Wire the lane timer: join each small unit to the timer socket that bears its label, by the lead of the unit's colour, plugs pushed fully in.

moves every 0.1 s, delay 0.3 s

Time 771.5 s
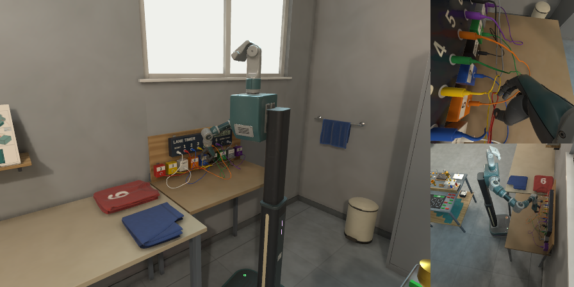C516 R481652695446582517581546535029t515525624i523569626m506569625r490540566l478539559e560570689

R512486457505490490500
R511487456504490490500
R511487457505490490500
R509489463504492491500
R507492471504494494500
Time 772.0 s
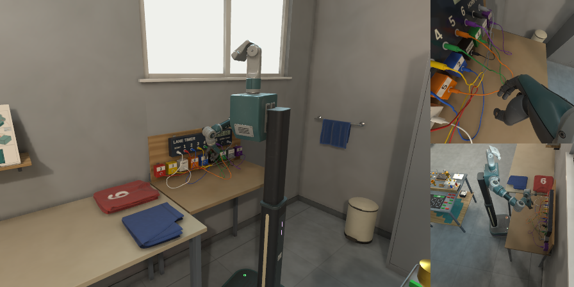C516 R490645674458590515580528553028t515525624i524568625m506568625r490540566l478539559e555568689

R504495482502497496500
hold
hold
hold
R497503509499502503500t500501500i500499500m500499500
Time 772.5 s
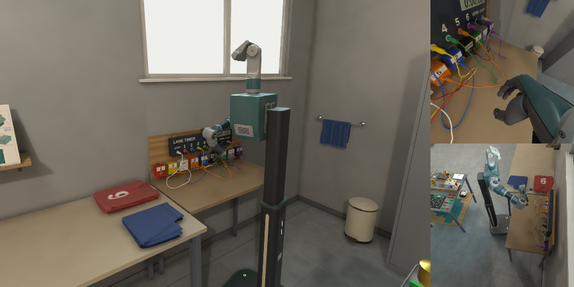C516 R493641662466593516577517562028t515525624i524568625m506568625r490540566l478539559e548569686

R494506521498506507500t500502500
R491510535498510511500t501508498i500496499m500496498r500500499l501500499
R488513543497512513500t500501500i500499500m500499500r500500501l501500500
R486515545497512514500t500507498i500496499m500496499r500500499l500500499
R484515544498513514500t499498501i500500501m500500501r500500501l500500501
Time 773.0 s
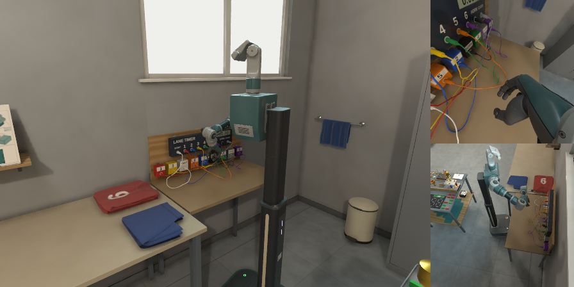C516 R490644670459590517579526555024t515528624i524567625m506567625r490540566l479539559e553569688

R482518541499513514500t500504499i500498499m500498499r500500499l500501500
R479521538500513514500t500497501i500501500m500501500r500500501l500500501
R477527533501509510500i500501500m500501500
R475532528503505505500
R479531519504503502500e475515489
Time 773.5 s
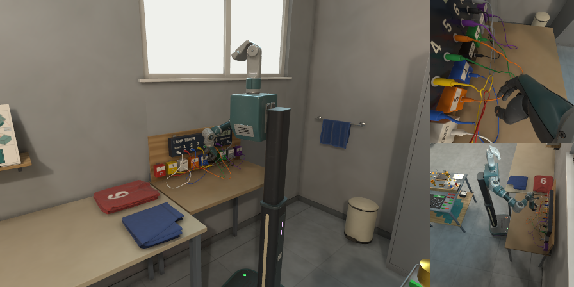C516 R480652694443578525581547535018t515531623i524564625m506564624r490540566l479539559e559572688

R485525509
R493513502502500501500
R499504499501500501500
hold
hold
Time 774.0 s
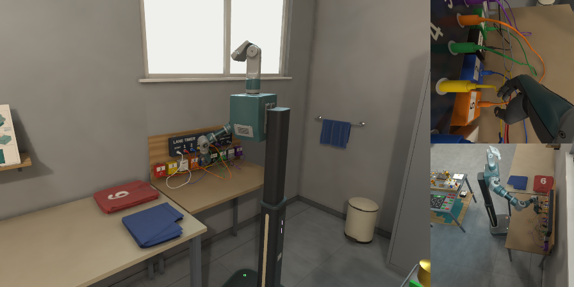C516 R471666703441574531580550533022t515529624i524565625m506566625r490540566l478539560e549579684

hold
R504489495499499499500t500496500i500503500m500503500
R510478490498499499500t500491500i500509500m500509500
R518469483498497498500t500489500i500511500m500511500
R524467474498495495500
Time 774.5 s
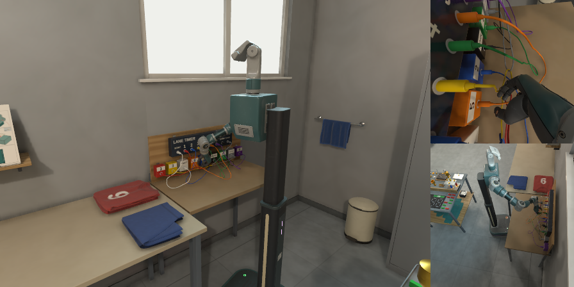C516 R472663702441575530580550533025t515527624i524567625m506567625r490540566l478539560e550578684

R525469466499491491500
R522474460500489488500
R518479455501487486500
R516482452502487486500
R514484450502487486500
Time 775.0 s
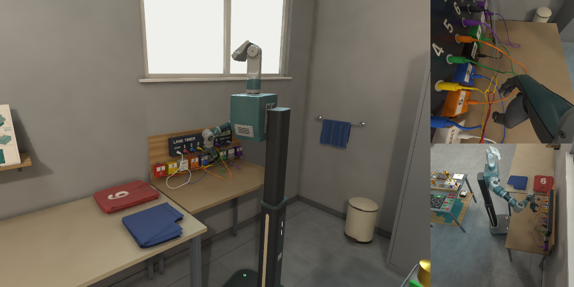C516 R483650689446581523581542541045t515517624i524577625m506577625r490540566l478539560e559570689

R513485451503488486500e475498495
R510488459503490488500e476498495
R507491469502493492500e479495496
R504496483501496495500e488496498
R502498493e495498499
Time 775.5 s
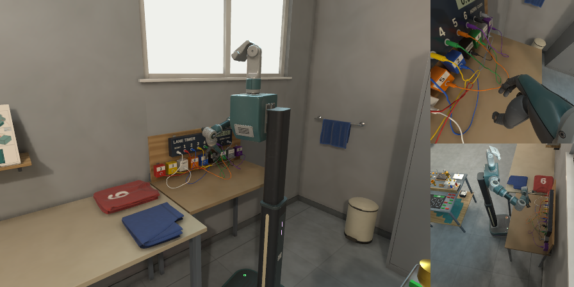C516 R491642666463591517578521560045t515517624i524577625m506577625r490540566l478539560e549569687

Re500499500
hold
hold
hold
hold
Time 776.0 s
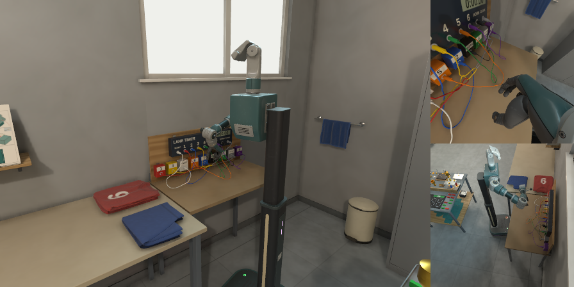C516 R493641662466593516576517562045t515517624i524577625m506577625r490540566l478539560e546568687

hold
hold
hold
hold
hold
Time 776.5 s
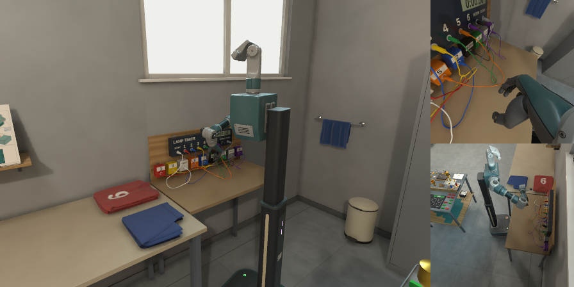C516 R493641662466593516576517562045t515517624i524577625m506577625r490540566l478539560e546568686

hold
hold
hold
hold
hold
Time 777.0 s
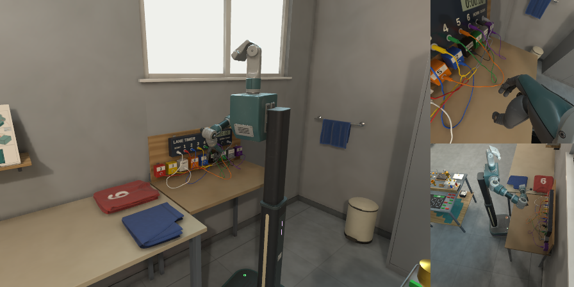C516 R493641662466593516576517562045t515517624i524577625m506577625r490540566l478539560e546568686

done
